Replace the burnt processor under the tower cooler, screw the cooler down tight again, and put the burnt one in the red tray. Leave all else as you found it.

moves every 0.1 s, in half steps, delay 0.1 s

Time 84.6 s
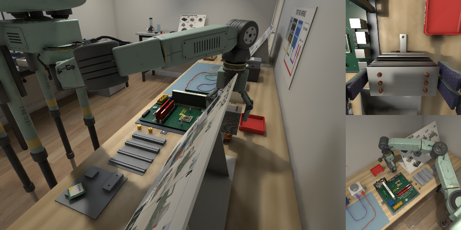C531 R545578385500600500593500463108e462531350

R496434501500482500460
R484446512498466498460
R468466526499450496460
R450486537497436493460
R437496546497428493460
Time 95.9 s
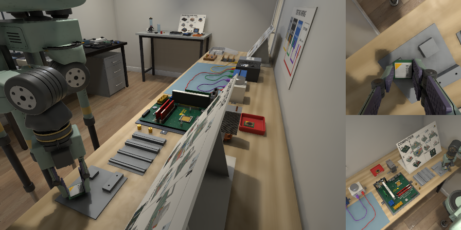C531 R442597324500600499583500556033e354547341

R500502500500500500492
hold
hold
hold
hold
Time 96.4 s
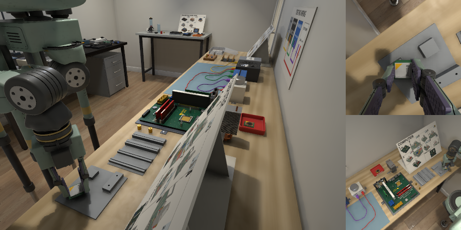C531 R442597324500600499583500556029e354547341

hold
hold
hold
R500486500
R502472502
R505466507500504502500
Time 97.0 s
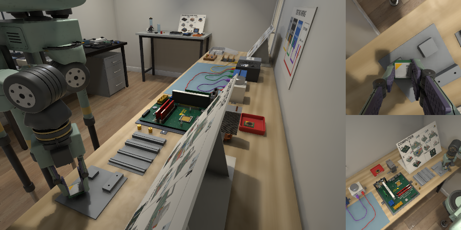C531 R443593324500600499583500556029e354545341

R512468514500508500500
R529478534500514500500
R548488557500520500500
R562494574500524500500
R569492581502526500500e564462475
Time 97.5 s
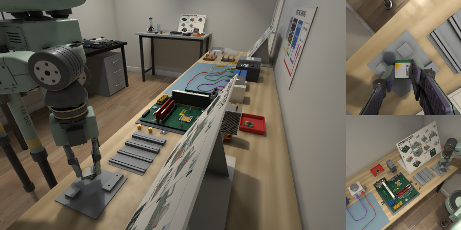C531 R452589336499600499590501543029e363539337

R573492585502526498500e572456478
R571494585502526498500
R572494587500528498500
R571494583500526498500
R571492585502526498500e602494480
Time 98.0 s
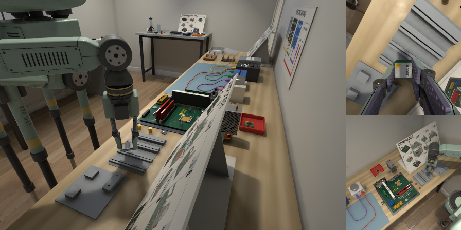C531 R472587359499600499598501519029e386527332

R573492585502528498500e610506481
R573494583502528498500e617512488
R573494585500526498500e617500501
R571496585500526498500e616504508
R571496585500528498500e617506517
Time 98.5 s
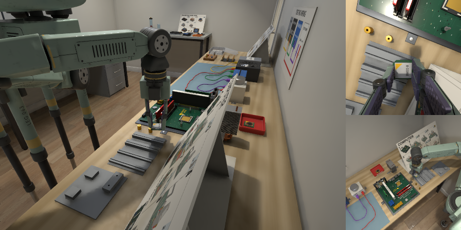C531 R492585382499600499600500493029e418528330

R571500585502528498500e611496530
R571500583500526498500e608502536
R570500579500524498500e604514537
R564504574500524498500e591510539
R543512553500520498500
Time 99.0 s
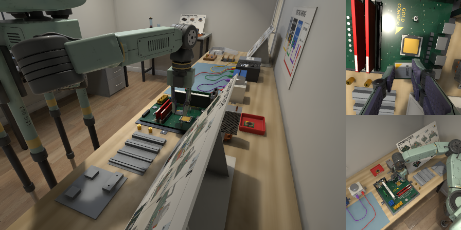C531 R510585404499600500595501469029e447529340

R524522530500514498500
R511530510502508498500
R502536500
R498524498
hold
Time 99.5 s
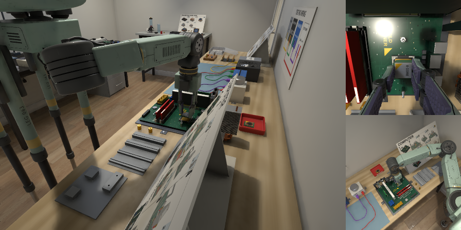C531 R514593408500600500593500463029e452531341

R500498500
hold
R500500500
R500506500
R500512500
R500514500
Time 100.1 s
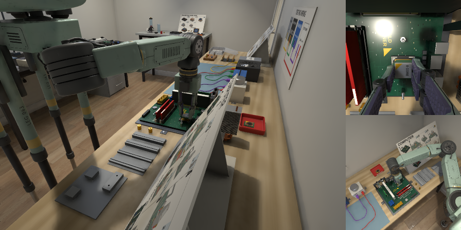C531 R514594408500600500593500463029e452532341

R500510500
R500506500
R500506500498500500510
R500504500500500500507
R500502500500500500500
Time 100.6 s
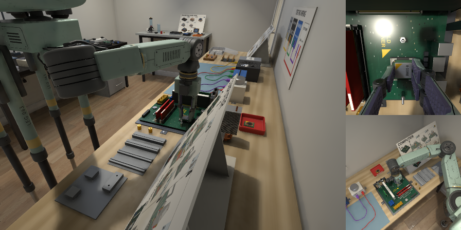C531 R514595408500600500593500463030e452533341

hold
hold
hold
R500486500
R500466500500500500540
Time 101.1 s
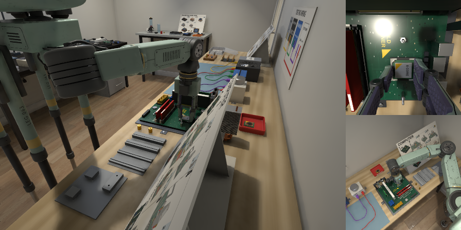C531 R514595408500600500593500463036e452532341

R505440497500500500540
R511420492500500500540
R518408486500500500540
R527410480500500500540
R547434466500500500540
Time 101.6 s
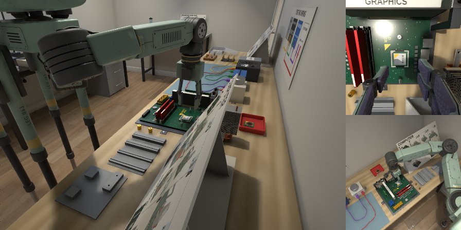C531 R516576405500600500593500463060e451524344

R567458455500500502540
R579480445500500502537
R581496441
R577506444
R570512449
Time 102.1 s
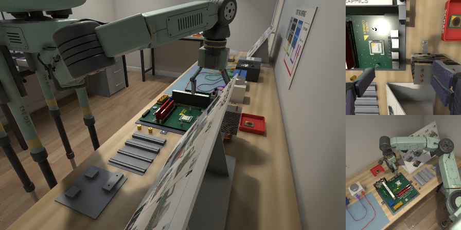C531 R535568392499600501593501463104e459525350

R552512463
R534510475
R516506486
hold
hold
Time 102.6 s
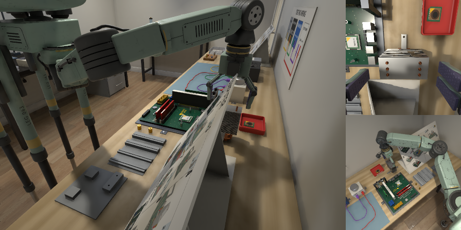C531 R545570385499600501593501463110e463527352

hold
R500512500498500498500
R500526500
R500542502
R502550502
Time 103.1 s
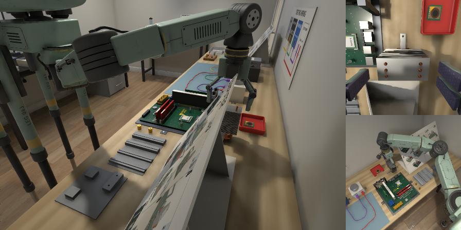C531 R545574384500600500593499463110e463529350

R502542500
R500530500
R498514500
hold
hold
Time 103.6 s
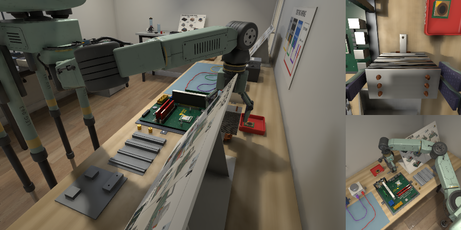C531 R545582385500600499593500463110e463532349

R502500500500500500472
hold
R500500500
hold
hold
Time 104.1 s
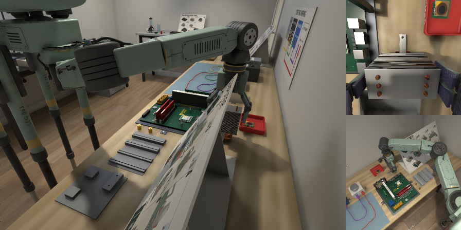C531 R545582385500600499593500463092e463532349

hold
hold
hold
hold
hold
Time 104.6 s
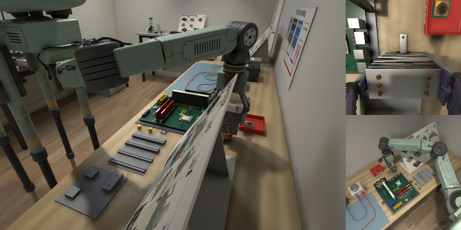C531 R545582385500600500593500463092e463532349

hold
hold
R500482500
R500462500
R495438503
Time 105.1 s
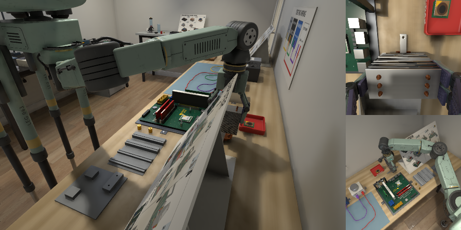C531 R545580384500600500593500463091e463531350

R484428512
R462446529
R435472547
R419490557
R414496563
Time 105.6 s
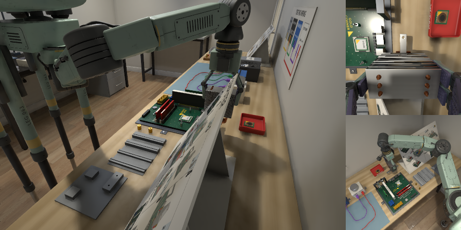C531 R535568392501600499593499463091e456524348

R412500564
R419500559
R437502544
R460506527
R480516515
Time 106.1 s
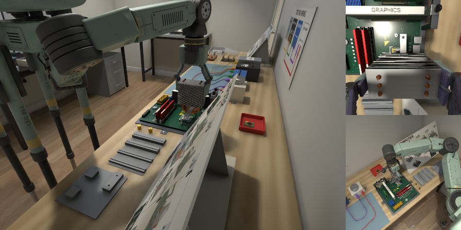C531 R515568406501600499593499463091e450521345

R493524505
R500516500
hold
hold
R498498500
R498504500
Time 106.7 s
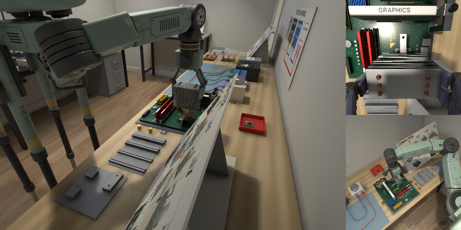C531 R514572408500600500593500463091e450522344

R498508502
R498508502
R500508500
R500510500
R500510500
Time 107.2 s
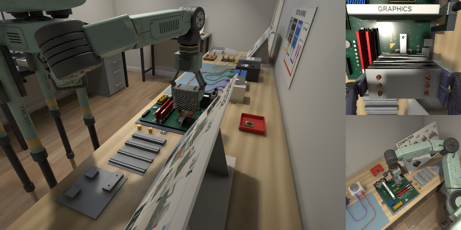C531 R513575408500600499593500463091e450523344

R500508500
R500506500
hold
hold
R500498500
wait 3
R500500500500500500516
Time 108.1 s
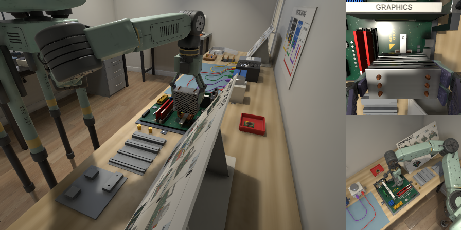C531 R513576408500600499593500463091e450524344

hold
hold
hold
hold
hold
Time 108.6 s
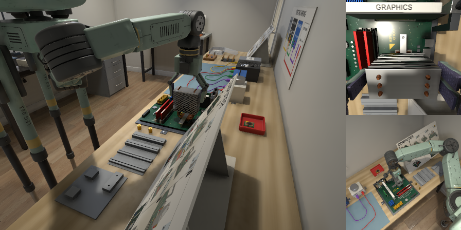C531 R513576408500600499593500463108e450524344

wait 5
R502500500
hold
hold
hold
R498486500
R498468500
R498446500
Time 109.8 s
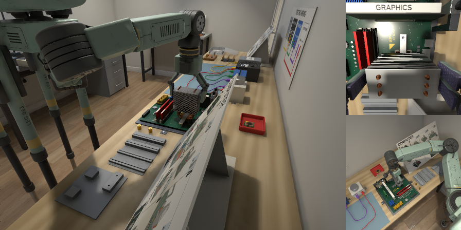C531 R513573408500600500593499463108e450523344

R496436499500500500460
R484444496500502500460
R465464491500502500460
R438484483500500500460
R415494476500498500460
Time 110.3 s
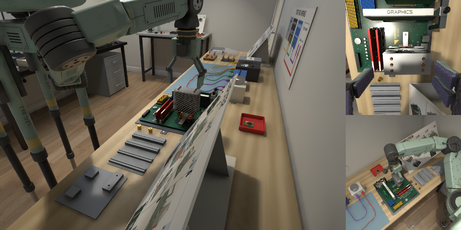C531 R508561406501600500593499462091e443518343

R403500472500500502460
R403508472500500502460
R409532473500500502460
R419554476502500502467
R432572480
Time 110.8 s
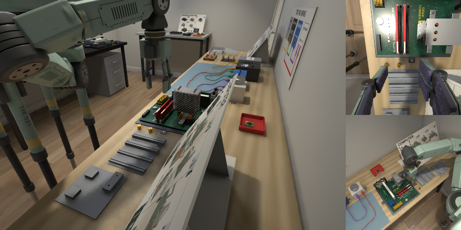C531 R483566399502600499593498463045e422524332

R440582483
R449584487500500502500
R461580488
R479562493
R492540497
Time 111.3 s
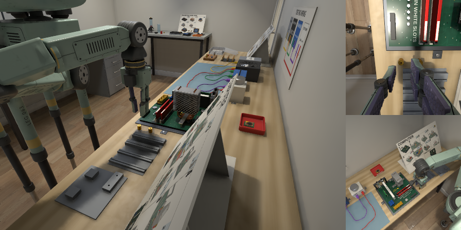C531 R469587395501600500593499462026e411536327

R498520500
hold
hold
hold
R500510500
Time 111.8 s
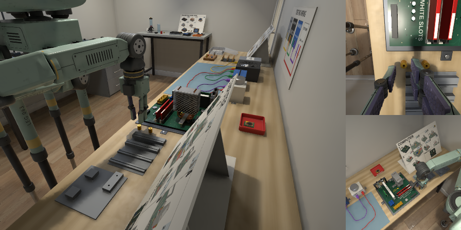C531 R469591395500600500593500462026e411537327

R500520500
R500530500
R500532500
R500528500
R500522500
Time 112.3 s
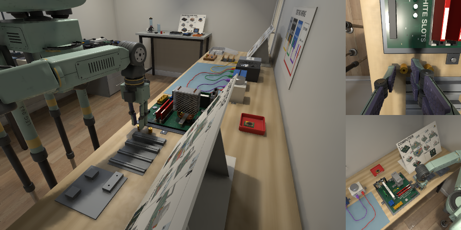C531 R469598395500600500593500462026e411540326

R500512500
hold
hold
R500500500500500500481
hold
hold
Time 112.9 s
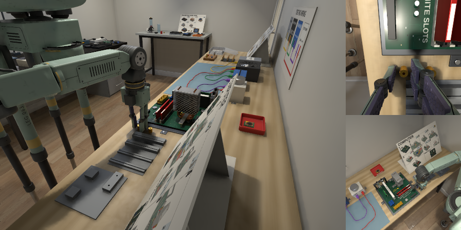C531 R469600395500600500593500462022e411541326

hold
hold
hold
hold
hold
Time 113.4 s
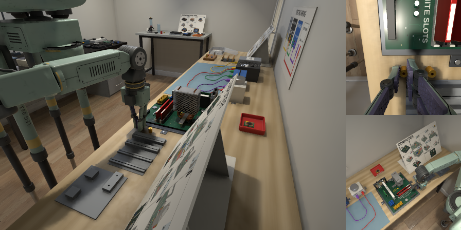C531 R469600395500600500593500462011e411541326

hold
hold
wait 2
R500482500
R500460500500498500500
R504438503500490500500
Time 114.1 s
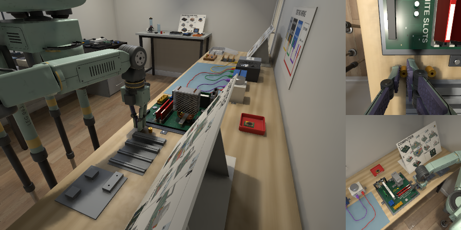C531 R469597395500600500593500463011e411539326

R511422506500480500500
R534418517500472502500
R555422528500468502500
R568426536500466500500
R572426536500466500500
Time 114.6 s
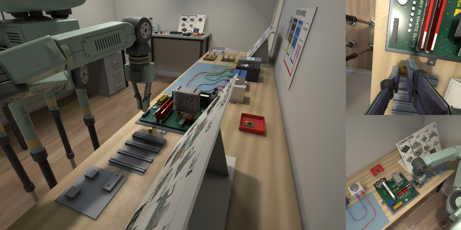C531 R477576400500600500599500484011e425531331

R573428539500464500500
R575438539500464500500
R585454542500464498500
R591476545498466498500
R594490548498466498500
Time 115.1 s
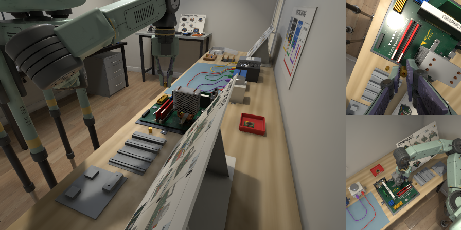C531 R498560410500600500599500517011e449524343

R591500545500468498500
R574504537500474498500
R553508528500480498500
R528522514500488498500
R512540504500494498500
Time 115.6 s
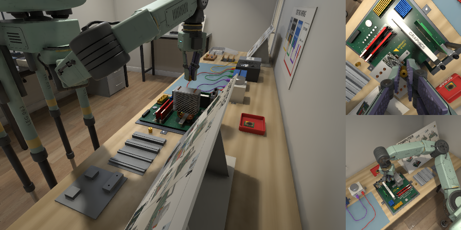C531 R518560420499600500591501541011e464526353

R504562501
R500580500
R500584500
R500582498
R500566498
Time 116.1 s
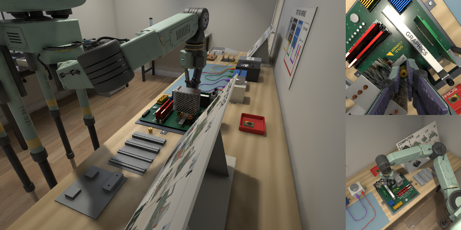C531 R518579420500600500591500542011e465536350

R498544500
R500522500
hold
R500500500
hold
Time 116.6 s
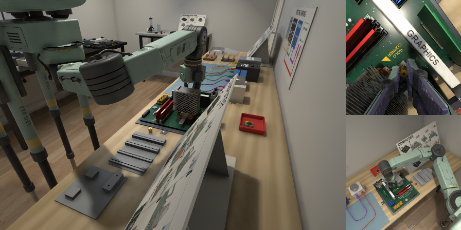C531 R518588420500600500591500542011e465539349

hold
R500502500
R500508500
R500510500
R500510500
R500510500
R500508500
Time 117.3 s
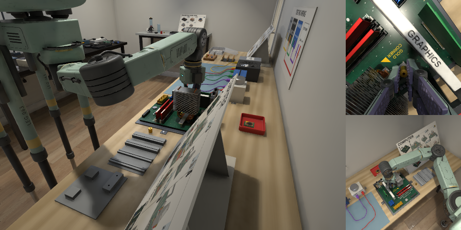C531 R518590420500600500591500542011e465540348

R500506500
R500502500
hold
hold
R500502500500544500500
R502502500500588500500
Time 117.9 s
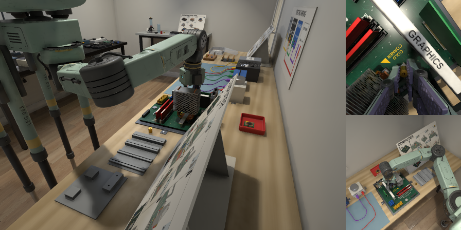C531 R518590420500600500592500539011e465539348

R502502500500606500500
R500502500500608498500
R500502500500608498500
R502502500500598500510
R500500500500560500508
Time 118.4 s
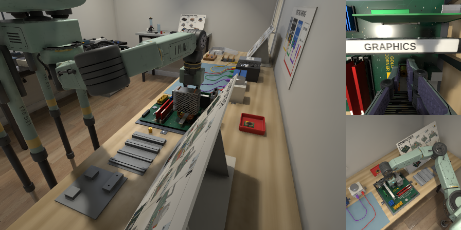C531 R518591420500600500584500445011e463532349

R500498500500514500500
R500496500498458500500
R500498500498418502500
R500500500497402504500
R500502500495400503500
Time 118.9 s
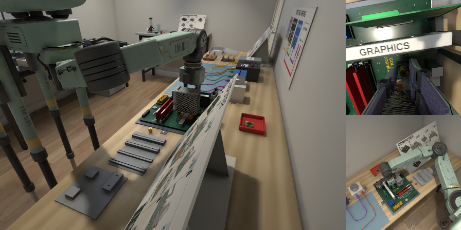C531 R518590420499600499594500466019e464535350

R500500500497400504500
R500500500497398506500
R502500500497398506500
R500500500499400504500
R500500500501400504500e500502500
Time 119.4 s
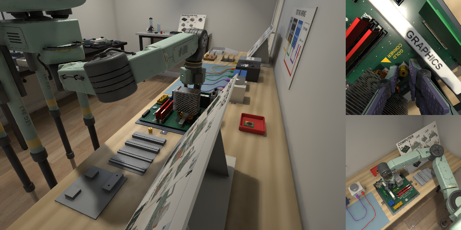C531 R519590420498600495582504557019e467540350

R500500498501400504500e498488502
R500500500501398504500
R500500500501398504500
R502502500501398506500e500494502
R502500500501398506500e498486502
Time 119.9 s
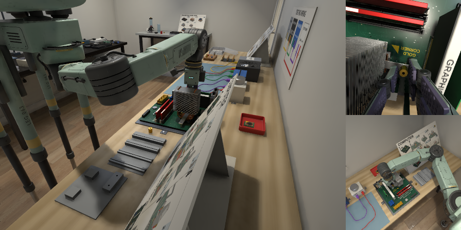C531 R519590420499600496501504600019e467540350

R500498500501400504500
R500500500501408504489
R500502500502444502500
R500500500500492500500
R500500500498544498500
